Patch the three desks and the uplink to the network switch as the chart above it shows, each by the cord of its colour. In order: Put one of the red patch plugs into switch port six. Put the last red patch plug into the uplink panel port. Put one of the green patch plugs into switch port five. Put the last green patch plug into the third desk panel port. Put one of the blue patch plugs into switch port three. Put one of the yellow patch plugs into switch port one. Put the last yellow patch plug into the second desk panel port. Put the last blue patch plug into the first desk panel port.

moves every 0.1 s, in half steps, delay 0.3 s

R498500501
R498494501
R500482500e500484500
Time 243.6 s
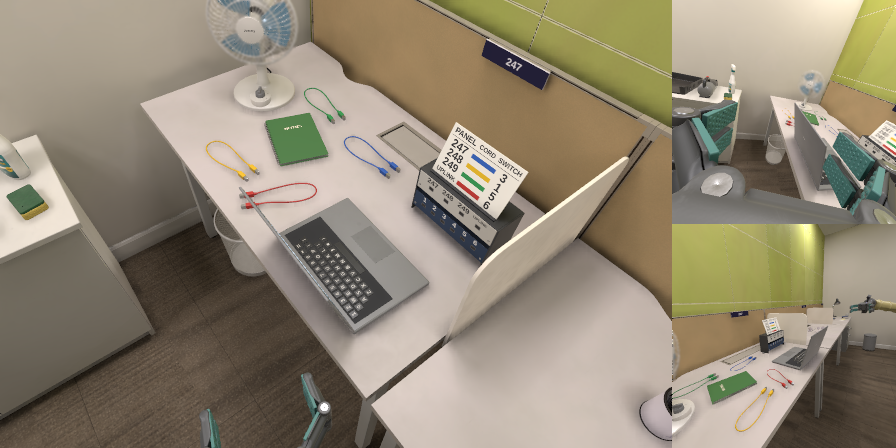C551 R477633294464514592593502536112e459645129

R500468500e500468500
R498454501e500458500
R497448502e501456502
R498450501e500454500
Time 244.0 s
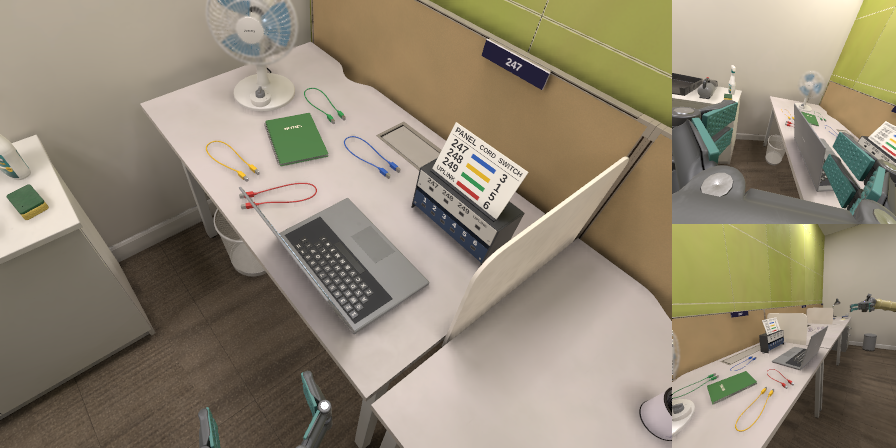C551 R477629294464514592593502536112e459642129

R500454500e500454500
R500456500e500456500
R498456501e500456500
R498456501e500456500
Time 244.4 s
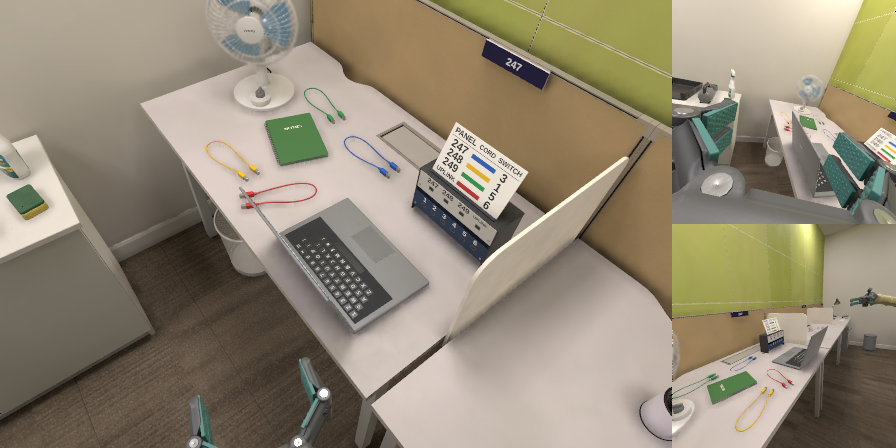C551 R477619294464514592593503536112e460632129

R498460501e499458498
R498472501e497462499
hold
hold
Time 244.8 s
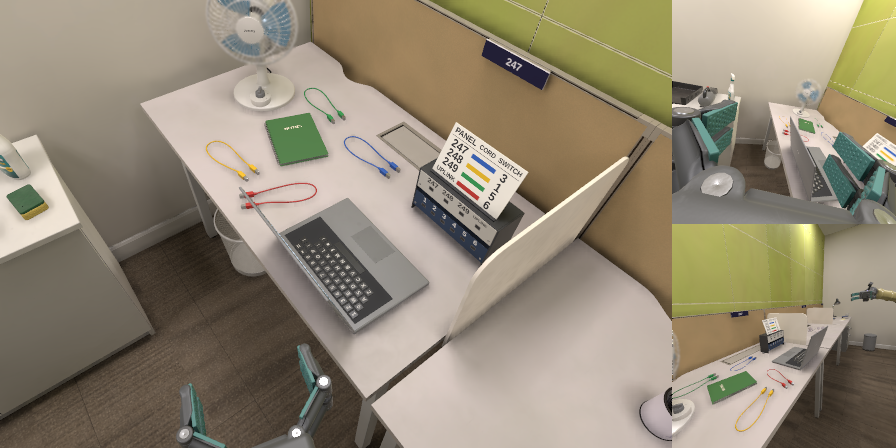C551 R477610294464514592593502536112e460623129

hold
hold
hold
B501500500
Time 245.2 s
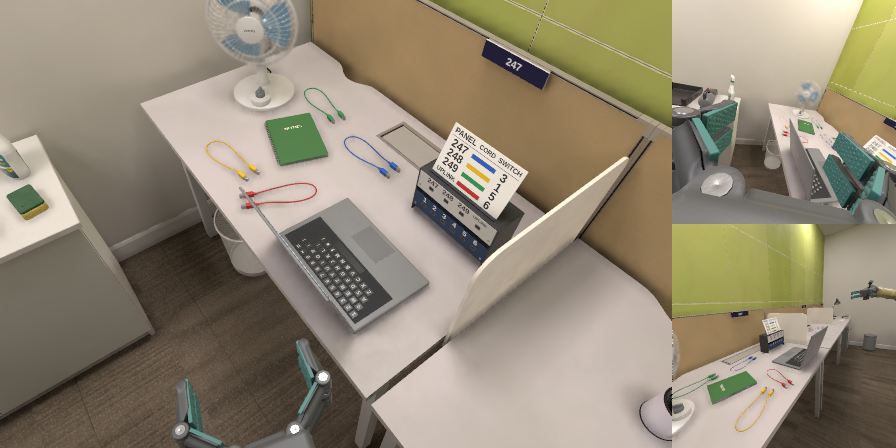C551 R477608294464514592593503536112e459620129

B506500503
B515500509
B526500515
B536501520
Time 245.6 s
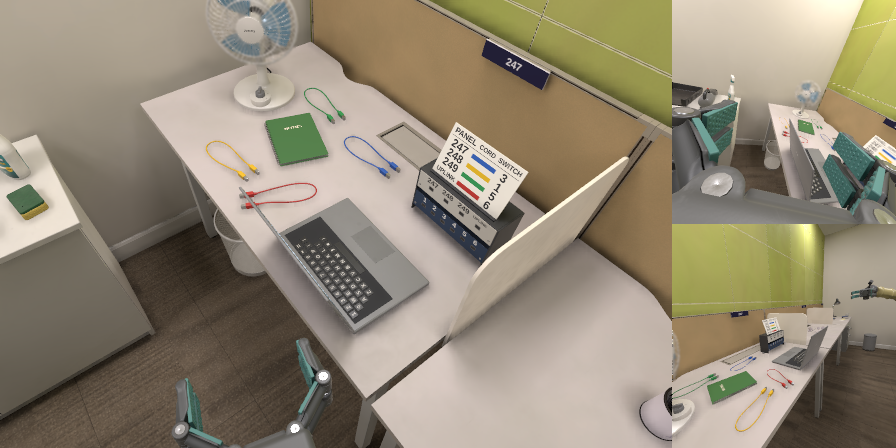C551 R477608295464514592593502536112e459620129

B544501525
B551501528
R499500503 B558502532
B564502535
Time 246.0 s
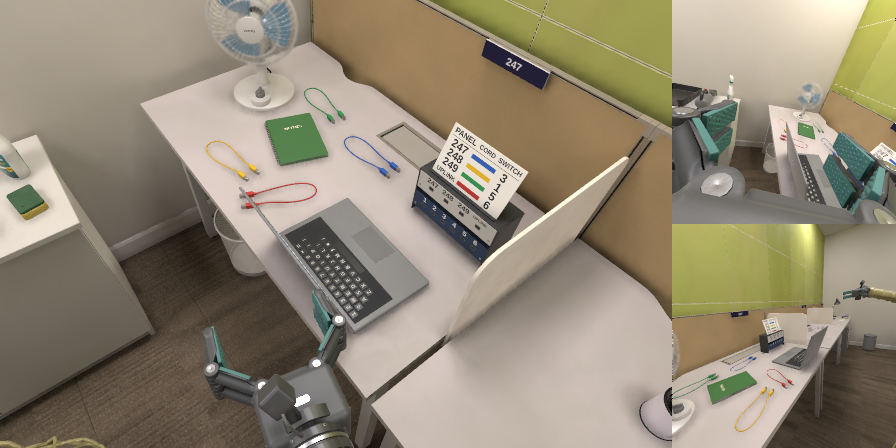C551 R482608313459514590591502541112e470620143

B567502536
B569502537
B569502538
B567502537
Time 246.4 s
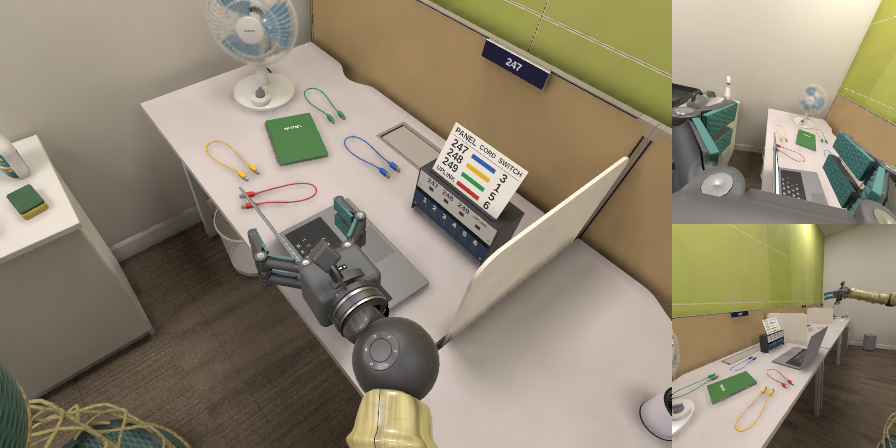C551 R489608349451514586587503549112e493620178

B563502536
B558502532
B551502528
B543501523
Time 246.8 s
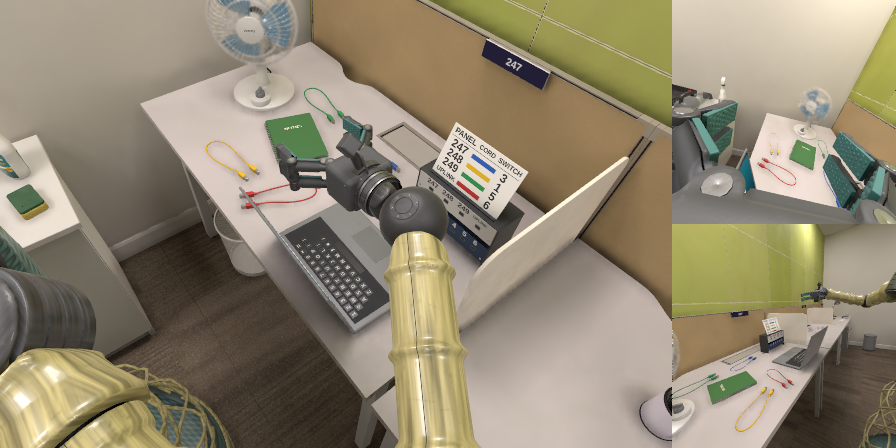C551 R493609396440514579580503560112e520620232

B535501518
R498498494 B525501514
B515501508
hold
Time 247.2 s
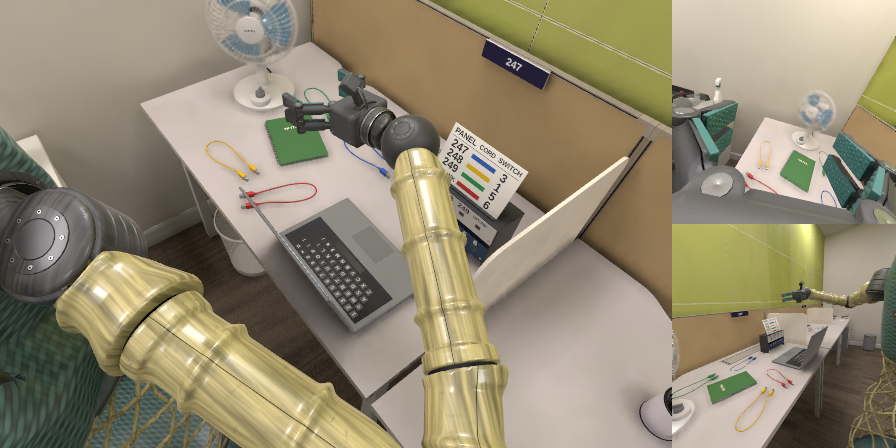C551 R491608425435514574575503566112e531620263

R504498493
hold
hold
hold
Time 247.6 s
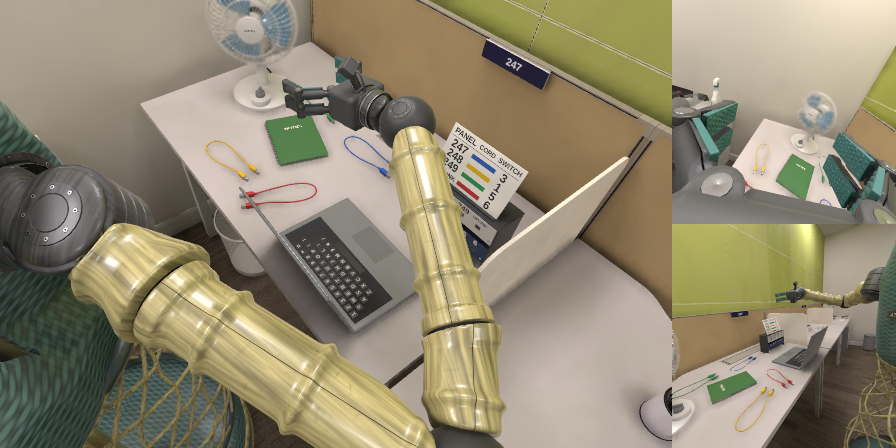C551 R491608429434514574575503567112e533620269

hold
hold
hold
hold
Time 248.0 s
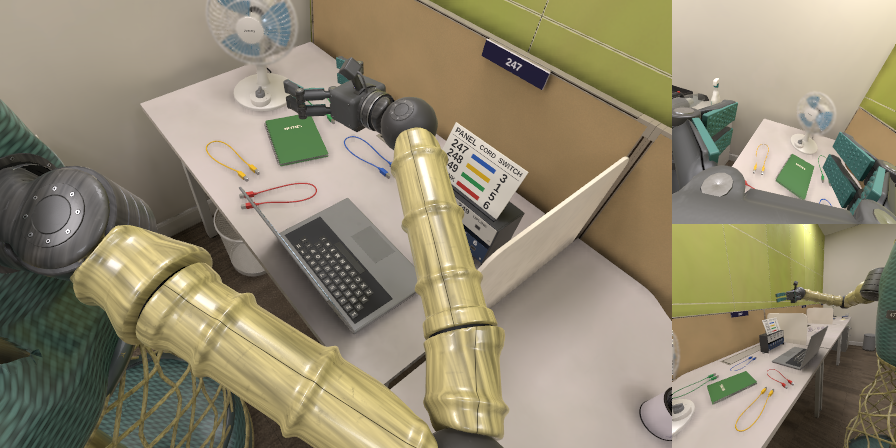C551 R491608429434514574575502567112e533620268

E495504
E476517
E451535
E434547
